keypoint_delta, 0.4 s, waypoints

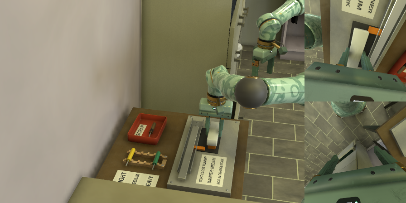R 450 832 1833, 0 100 0, -65 0 -76, 110. L 233 925 1544, 0 100 -1, -98 0 21, 34. Base. Camera 981, 1 46 89, 100 -2 0

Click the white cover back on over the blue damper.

R500500500 L500510500533500493467500507 B500500500
